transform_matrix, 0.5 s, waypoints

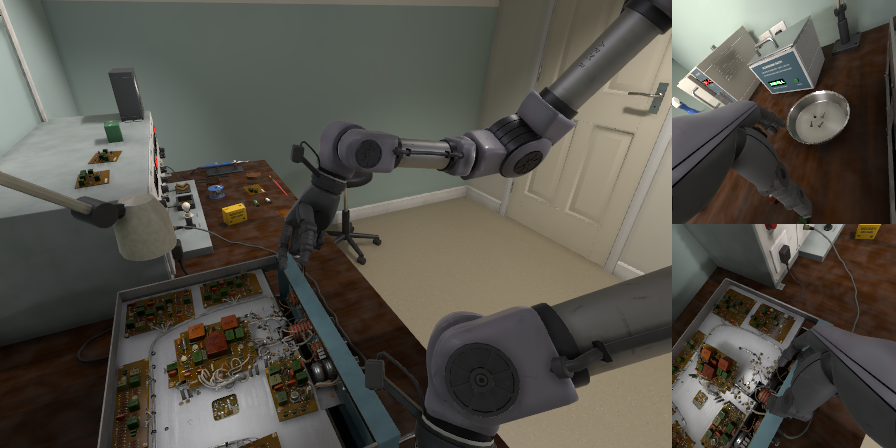R 580 -405 198, 40 65 -65, 25 -76 -61, 28, tips 15 17 124, 23 76 126, 5 44 74, -11 40 66, -27 38 59. L 625 14 114, 3 -2 -100, -71 -71 -1, 96, tips 15 12 123, 26 -105 124, 5 -106 125, -16 -106 122, -40 -102 103. Base. Camera 732 114 561, -36 -80 -48, -91 41 -1
right matrix: 0.883 0.246 0.400 0.580 -0.083 -0.757 0.648 -0.405 0.463 -0.605 -0.648 0.198; gripper: 0.028; thumb: 0.015 0.017 0.124; index: 0.023 0.076 0.126; middle: 0.005 0.044 0.074; ring: -0.011 0.040 0.066; little: -0.027 0.038 0.059
left matrix: 0.705 -0.708 0.033 0.625 -0.708 -0.706 -0.016 0.014 0.034 -0.012 -0.999 0.114; gripper: 0.096; thumb: 0.015 0.012 0.123; index: 0.026 -0.105 0.124; middle: 0.005 -0.106 0.125; ring: -0.016 -0.106 0.122; little: -0.040 -0.102 0.103
base: 0.000 0.000 0.000

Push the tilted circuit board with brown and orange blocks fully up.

right matrix: 0.844 0.485 0.230 0.640 0.290 -0.773 0.564 -0.386 0.451 -0.410 -0.793 0.190; gripper: 0.029; ring: -0.012 0.040 0.065
left matrix: 0.705 -0.708 0.032 0.625 -0.708 -0.706 -0.017 0.014 0.035 -0.011 -0.999 0.114
